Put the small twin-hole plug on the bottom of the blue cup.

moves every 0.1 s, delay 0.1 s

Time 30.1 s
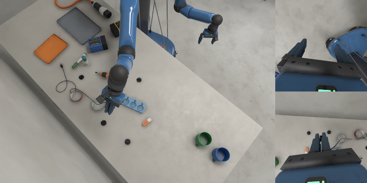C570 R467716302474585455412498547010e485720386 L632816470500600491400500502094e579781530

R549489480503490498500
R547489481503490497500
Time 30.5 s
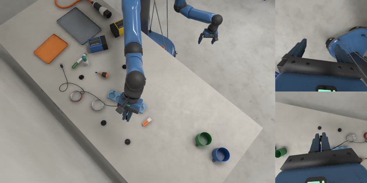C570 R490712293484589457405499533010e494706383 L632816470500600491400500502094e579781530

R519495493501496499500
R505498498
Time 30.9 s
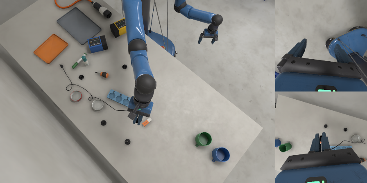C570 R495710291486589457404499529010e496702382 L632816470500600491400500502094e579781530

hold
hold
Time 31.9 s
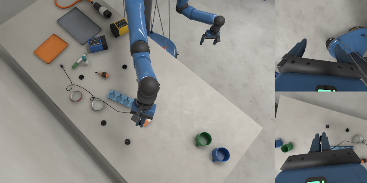C570 R501711287486589457404499529010e502702378 L638816466500600491400500502094e585781525

B524508500
B526509500
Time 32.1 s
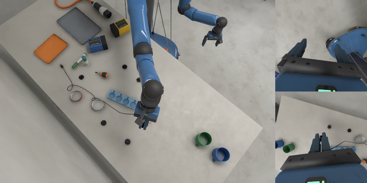C570 R504710284486589457404499529010e507702375 L641816463500600491400500502094e589781522

B529509500
B531510500
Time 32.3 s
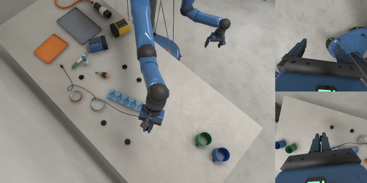C570 R509710280486589457404499529010e512702371 L646816459500600491400500502094e595781518

B532511500
B534512500
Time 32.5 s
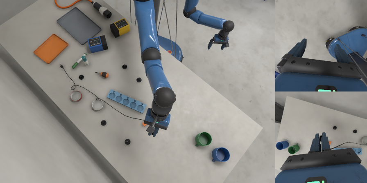C570 R517711275486589457404499529010e518702366 L654816454500600491400500502094e601781514

B536512500
B536512500
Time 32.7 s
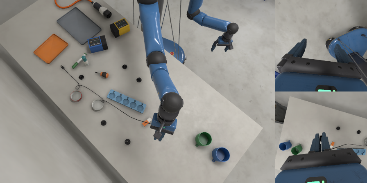C570 R522710271486589457404499529010e525702361 L659816450500600491400500502094e607781509

B537512500
B537512500
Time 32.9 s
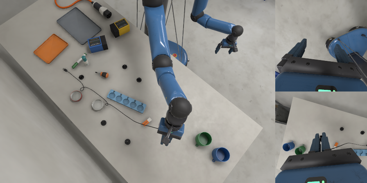C570 R529710266486589457404499529010e532702356 L666816445500600491400500502094e614781503

B537512500
B537512500
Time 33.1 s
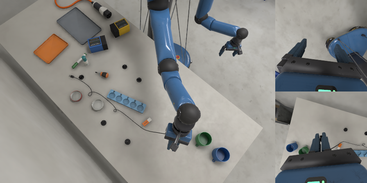C570 R536711261486589457404499529010e539702351 L672816440500600491400500502094e621781498

B536512500
B535512500
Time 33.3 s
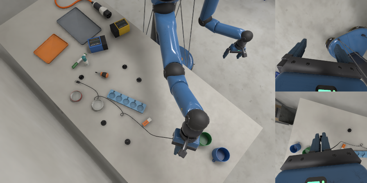C570 R543710256486589457404499529010e545702346 L679816435500600491400500502094e628781493

B534512500
B533511500
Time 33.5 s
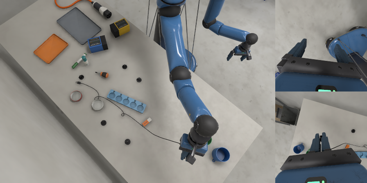C570 R549710251486589457404499529010e552702341 L686816430500600491400500502094e635781488

B530510500
B528509500
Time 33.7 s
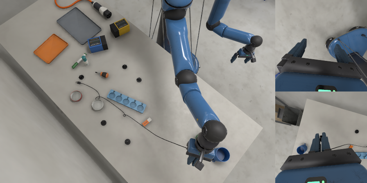C570 R557710245486589457404499529010e558702337 L693816424500600492400500502094e640781484

B526509500
B524508500
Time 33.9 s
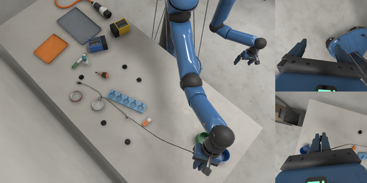C570 R560711242486589457404499529010e563702333 L697816421500600492400500502094e645781480

B521507500
B517506500
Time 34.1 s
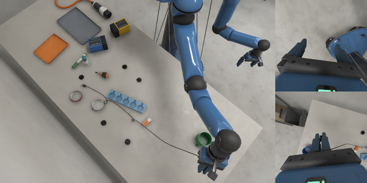C570 R566711238486589457404499529010e567702330 L702816418500600492400500502094e649781477

B514505500
B511504500
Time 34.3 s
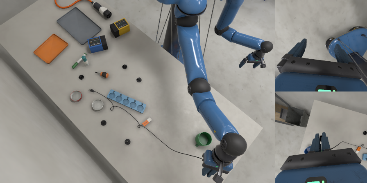C570 R568711237486589457404499529010e570702328 L705816416500600492400500502094e652781475

B508502500
B505501500
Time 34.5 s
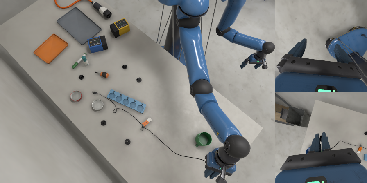C570 R570710235486589457404499529010e571702327 L707816414500600491400500502094e654781474

hold
hold
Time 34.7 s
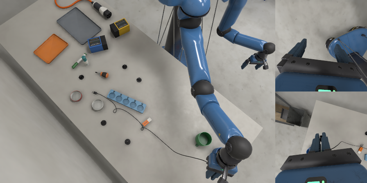C570 R570711235486589457404499529010e571702326 L707816414500600492400500502094e654781474

L500499501
hold
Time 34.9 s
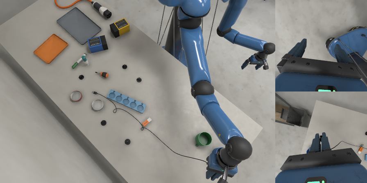C570 R570710235486589457404499529010e571702326 L707816414500600491400500502094e654781474

hold
hold
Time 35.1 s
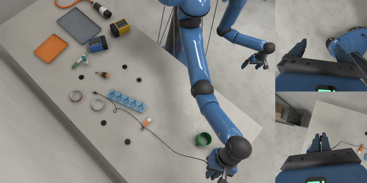C570 R570710235486589457404499529010e571702326 L707816414500600491400500502094e654781474

hold
R507507505501500500500
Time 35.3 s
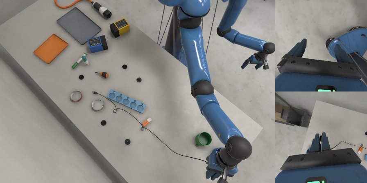C570 R570710235486589457404499529010e571702326 L707816414500600491400500502094e654781474

R516516509502500499500
R522523511502499499500
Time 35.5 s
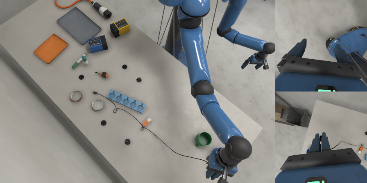C570 R574714237487590458404500529010e573706327 L707816414500600491400500502094e654781474

R526527513503499499500
R530531515504500499500
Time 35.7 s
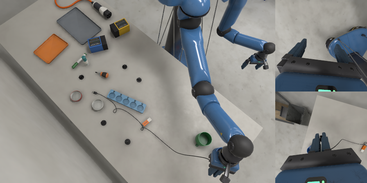C570 R578718239488590459404500528010e576711329 L707816414500600491400500502094e654781474

R532533517504500499500
R533535518504499499500
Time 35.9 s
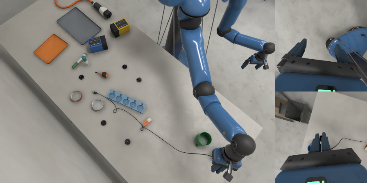C570 R586727243489592463404500528010e580717331 L707816414500600491400500502094e654781474

R534536518504499499500
R534536518504499499500
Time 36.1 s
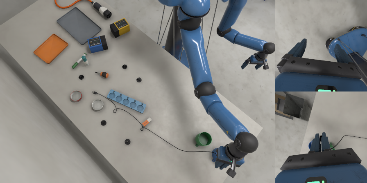C570 R594735247489593465404499528010e583722334 L707816414500600491400500502094e654781474

R534535518504499499500
R533536518504499498500
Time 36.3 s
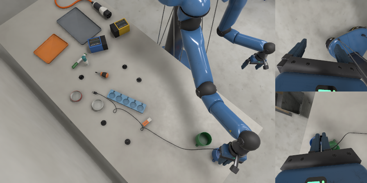C570 R601743251490594468404499527010e587727337 L707816414500600491400500502094e654781474

R531538516505499498500
R523542511506500498500
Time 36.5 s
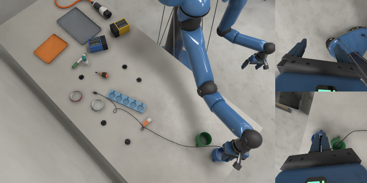C570 R607750254492595470404500526010e589731339 L707816414500600491400500502094e654781474

R514545506505500498500
R506544502504500498500
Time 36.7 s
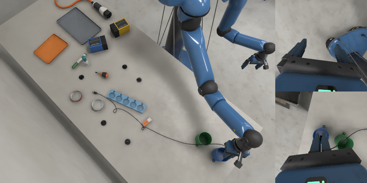C570 R612762256493597476404500526010e590733341 L707816414500600491400500502094e654781474

R501538499503500499500
R499531498
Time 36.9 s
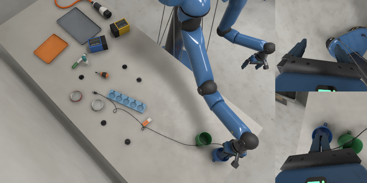C570 R612771256494597478404500526010e589734341 L707816414500600491400500502094e654781474

R500525498
R500518499
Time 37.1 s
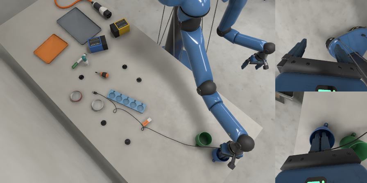C570 R612775256494597478404500526010e589735342 L707816414500600491400500502094e654781474

R500512499
R499506500
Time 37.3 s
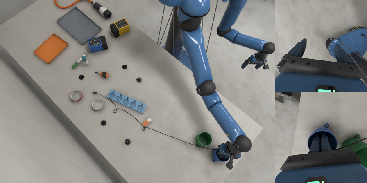C570 R612780255494597478404500526010e589736342 L707816414500600491400500502094e654781474

hold
hold
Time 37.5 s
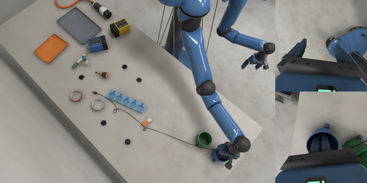C570 R612780255494597478404500526010e589736342 L707816414500600491400500502094e654781474

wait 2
R500500500500500500510
R500500500500500500508
R500499500
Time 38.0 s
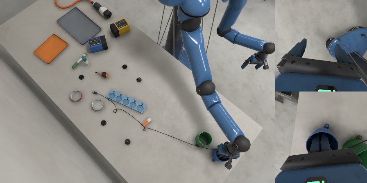C570 R612780255494597478404500526010e589736342 L707816414500600491400500502094e654781474

hold
hold
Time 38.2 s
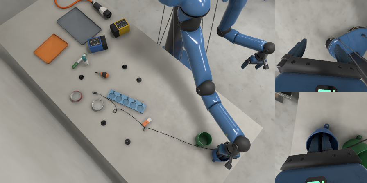C570 R612780255494597478404500526020e589736342 L707816414500600491400500502094e654781474

hold
R500498500
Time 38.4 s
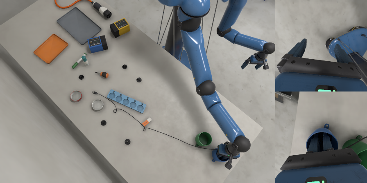C570 R612780255494597478404500526018e589736342 L707816414500600491400500502094e654781474

R500488500
R500476500
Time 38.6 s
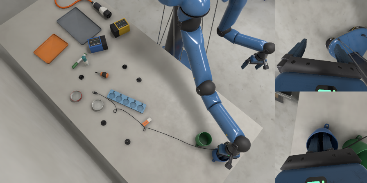C570 R612776255494597478404500526018e589736342 L707816414500600491400500502094e654781474

R500462501
R501451502
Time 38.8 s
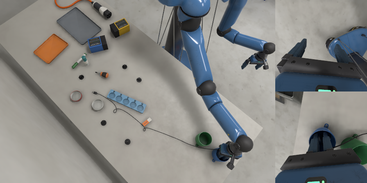C570 R612767255494597478404500526018e589734341 L707816414500600491400500502094e654781474

R503448509496500501500
R504451516491500502500
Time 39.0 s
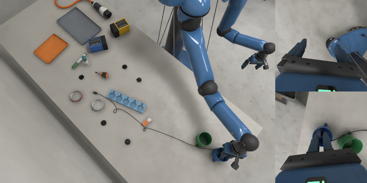C570 R613758257493597475404500526018e591732340 L707816414500600491400500502094e654781474

R505460519490500503500
R504469518491500503500
